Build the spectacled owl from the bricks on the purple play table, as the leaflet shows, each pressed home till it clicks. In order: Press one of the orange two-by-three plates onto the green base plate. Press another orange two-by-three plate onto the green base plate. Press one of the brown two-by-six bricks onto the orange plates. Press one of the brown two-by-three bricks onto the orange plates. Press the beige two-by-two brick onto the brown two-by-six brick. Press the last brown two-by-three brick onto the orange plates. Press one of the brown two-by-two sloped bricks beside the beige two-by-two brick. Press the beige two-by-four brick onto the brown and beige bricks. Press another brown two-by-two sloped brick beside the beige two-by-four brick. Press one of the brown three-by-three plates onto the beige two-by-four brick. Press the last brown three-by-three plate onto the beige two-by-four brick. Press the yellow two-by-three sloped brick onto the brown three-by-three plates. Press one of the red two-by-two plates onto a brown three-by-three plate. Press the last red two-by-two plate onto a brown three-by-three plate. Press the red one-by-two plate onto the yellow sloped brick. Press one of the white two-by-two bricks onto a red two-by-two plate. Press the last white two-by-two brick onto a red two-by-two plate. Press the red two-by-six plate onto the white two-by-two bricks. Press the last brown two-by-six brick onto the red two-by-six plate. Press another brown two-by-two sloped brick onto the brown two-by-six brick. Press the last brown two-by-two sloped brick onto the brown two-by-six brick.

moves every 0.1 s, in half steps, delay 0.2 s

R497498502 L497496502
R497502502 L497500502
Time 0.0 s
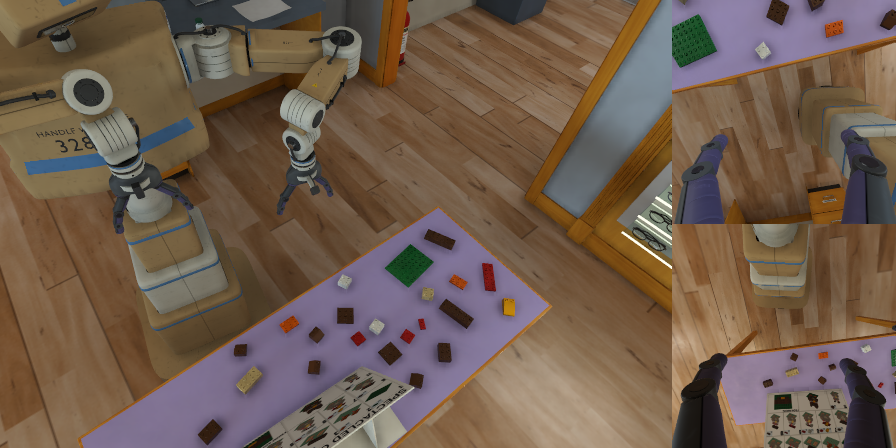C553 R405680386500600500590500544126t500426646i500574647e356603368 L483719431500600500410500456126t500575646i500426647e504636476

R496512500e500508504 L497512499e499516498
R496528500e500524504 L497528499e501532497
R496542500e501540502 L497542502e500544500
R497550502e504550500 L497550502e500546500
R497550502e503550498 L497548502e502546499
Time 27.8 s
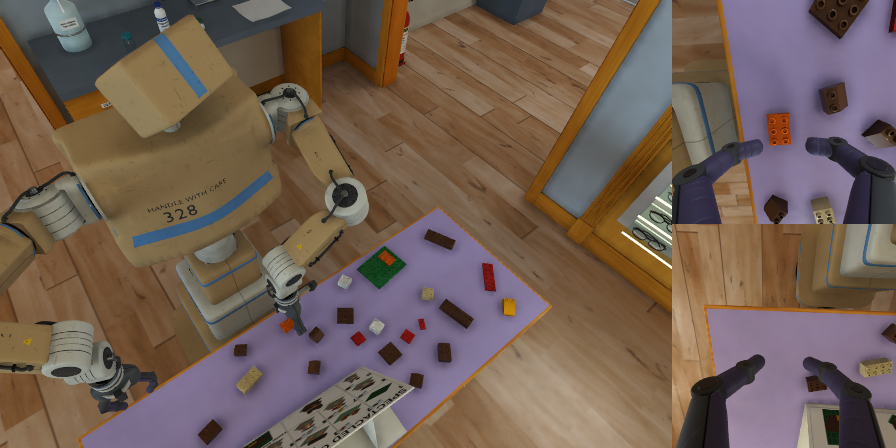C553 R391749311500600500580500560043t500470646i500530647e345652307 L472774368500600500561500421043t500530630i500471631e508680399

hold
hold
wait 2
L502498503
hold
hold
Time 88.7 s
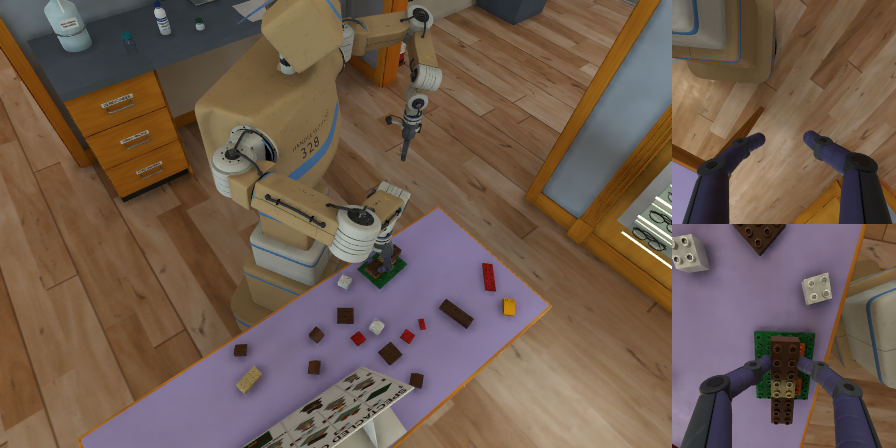C553 R534768411500600500431500573024t500480645i500521646e510672371 L566762526500600500527500596043t500531646i500471647e564671573

R502502503
R501504502
R498506501
R498506501
R497506499
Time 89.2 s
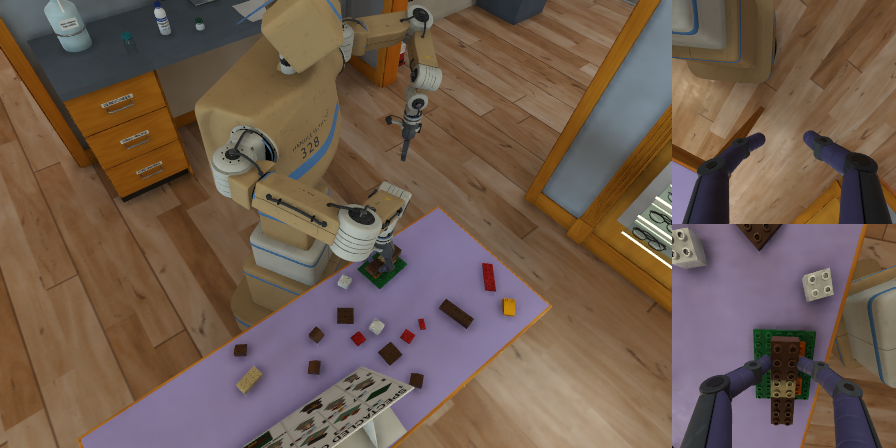C553 R535769412500600500431500573024t500480645i500521646e511672372 L566762526500600500527500596043t500531646i500471647e564671573

R497508499
R497510499
R497514499
R497514499
R496514498
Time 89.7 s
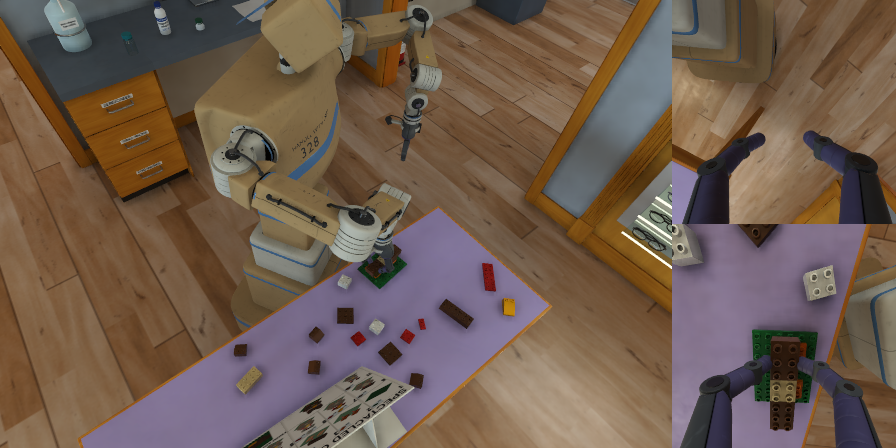C553 R535771412500600500431500572024t500480645i500521646e511674372 L566762526500600500527500596043t500531646i500471647e564671573

R496514498
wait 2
R496508498t500515494i500477491
R496502498t500499500i500499500
R496500498t500498500i500501500
R496498498t500496500i500503500
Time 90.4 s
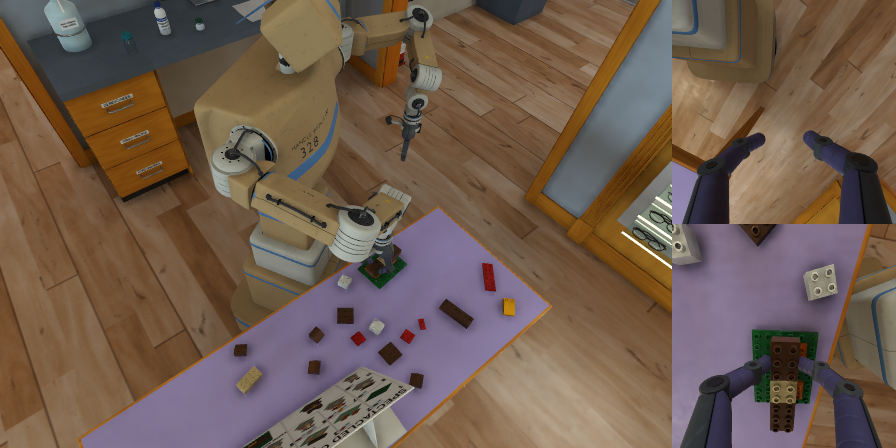C553 R535771412500600500431500572025t500480645i500521646e511674372 L566763526500600500527500596043t500531646i500471647e564671573

R496496500t500493500i500506500
Rt500492501i500507501
R497494499
R496488498t500498501i500503501
R493472493
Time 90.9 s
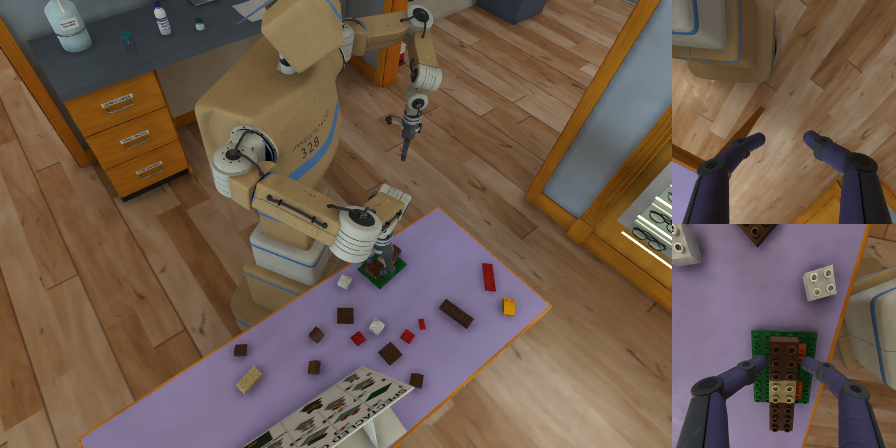C553 R534771412500600500431500573041t500471645i500528646e511674372 L566762526500600500527500596043t500531646i500471647e564671573

R487460483500504500500
R471464454500514500500
R453476426500526500500
R441490403500532500500t500499500
R432500389500536500500e419492414
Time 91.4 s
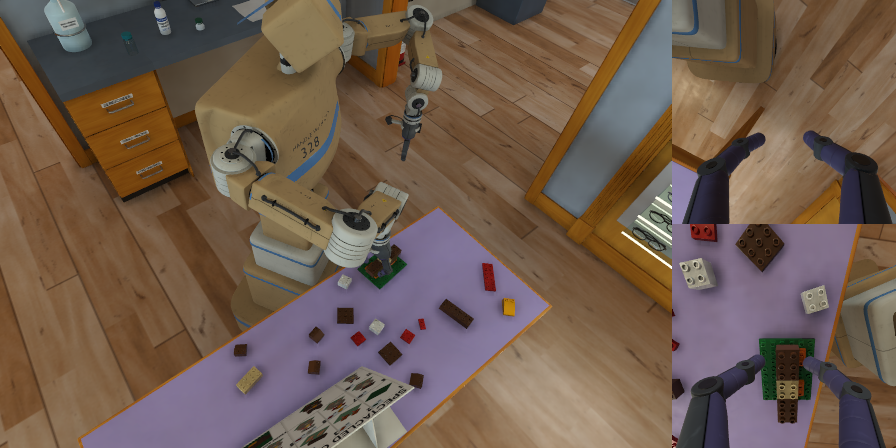C553 R531764406501600500436500577043t500470646i500530647e508670367 L566763526500600499527501596043t500531646i500471647e564671573

R428506387501538502500
R427508385501538502500
R428508382498538501500
R428506387498538501500
R429506389500538500500
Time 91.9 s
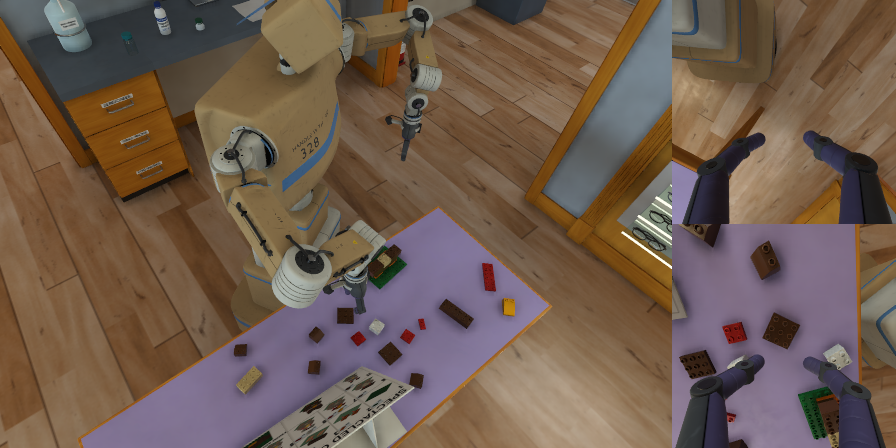C553 R514765377500600500464500593044t500469646i500530647e485668344 L566762525500600500527500596043t500531646i500471647e564671574

R427506385500538500500
R431508388498536501500e403492481
R436510396498534501500
R451514420497526499500
R465516449498518501500
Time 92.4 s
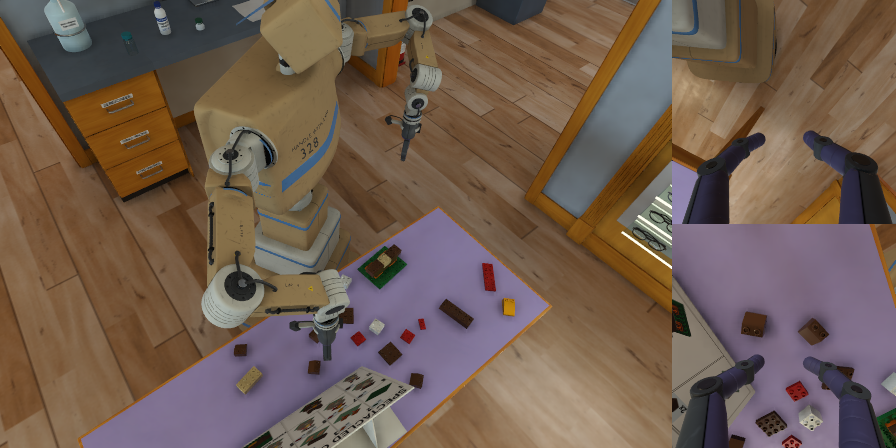C553 R496768348500600500497500600044t500469646i500530647e456668334 L566762525500600500527500596043t500531646i500471647e564671574

R482512476
hold
R498500501499500498500
hold
hold
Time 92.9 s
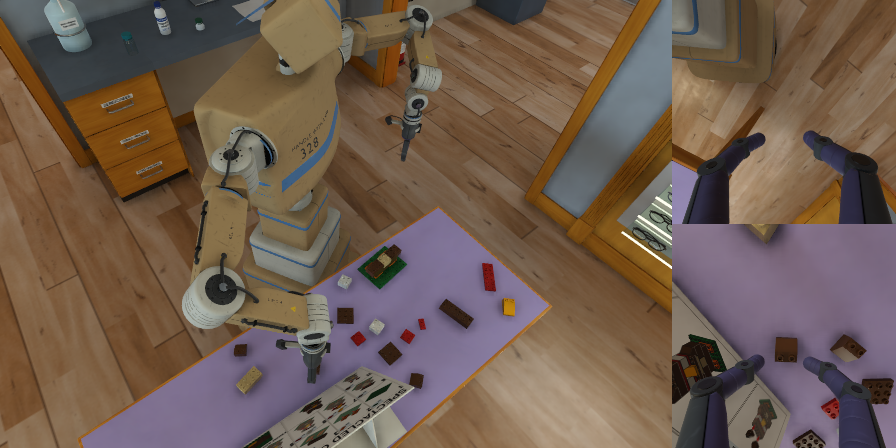C553 R490771338500600500507500600044t500469646i500530647e447669334 L566762525500600500527500596043t500531646i500471647e564671573

hold
hold
hold
R500496504
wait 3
R499502503
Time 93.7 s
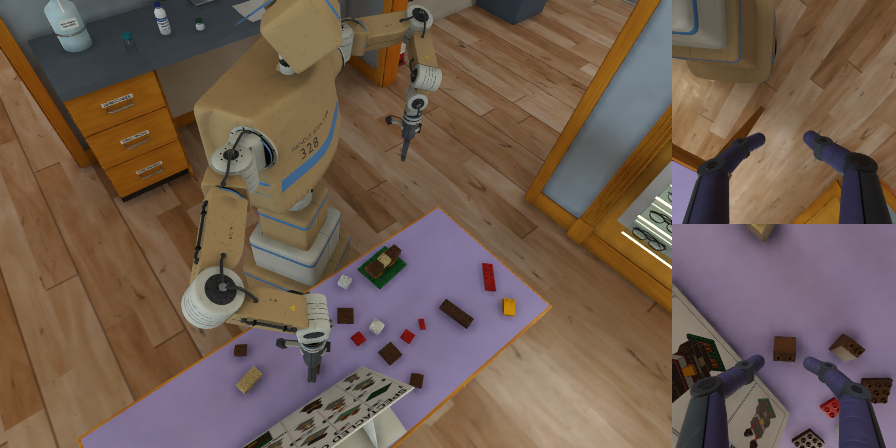C553 R490771339500600500508500600044t500469646i500530647e447669334 L566762525500600500527500596043t500531646i500471647e564671573

R500510504
R500526504500502500500
R499538503t500504500i500496500
R498534504t500508498i500488497
R499518503t500504500i500495500
R498504501t500504500i500495500
